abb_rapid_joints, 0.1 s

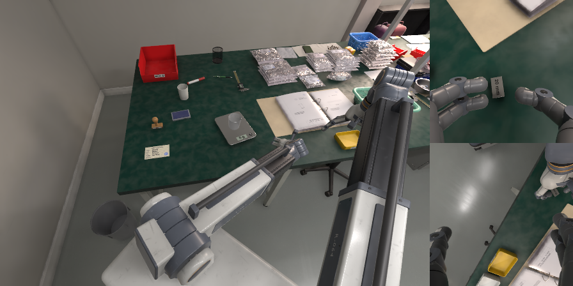R joints -8 103 218 0 -103 -68, 667 -88 280, 0 0 -100, 25 97 0, 126, tips 0 -75 146, 12 74 147, -12 74 147. L joints -15 74 123 -34 -46 130, 701 99 50, 59 26 -76, 19 -97 -17, 30, tips 0 24 130, 12 -23 130, -12 -23 131. Torso joints 635. Camera 22 43 838, 49 35 -79, 58 -81 0
T_ROB_R: MoveAbsJ [-7.6,102.8,217.9,0.0,-102.8,-68.0], vmax, fine, tool0;
T_ROB_R: g_MoveTo 126.1;
T_ROB_R: Set_thumb [0.0,-74.9,145.6];
T_ROB_R: Set_index [11.5,73.6,146.7];
T_ROB_R: Set_middle [-11.5,73.6,146.7];
T_ROB_L: MoveAbsJ [-14.8,74.3,122.9,-33.7,-45.9,130.2], vmax, fine, tool0;
T_ROB_L: g_MoveTo 30.2;
T_ROB_L: Set_thumb [0.0,24.3,129.5];
T_ROB_L: Set_index [11.5,-23.3,130.2];
T_ROB_L: Set_middle [-11.5,-22.8,130.9];
Set_torso [634.7];

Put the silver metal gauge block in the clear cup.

T_ROB_L: MoveAbsJ [-14.4,73.9,124.9,-33.7,-45.5,130.0], vmax, fine, tool0;
T_ROB_L: Set_thumb [0.0,24.1,129.4];
T_ROB_L: Set_index [11.5,-23.4,130.1];
T_ROB_L: Set_middle [-11.5,-22.6,131.0];
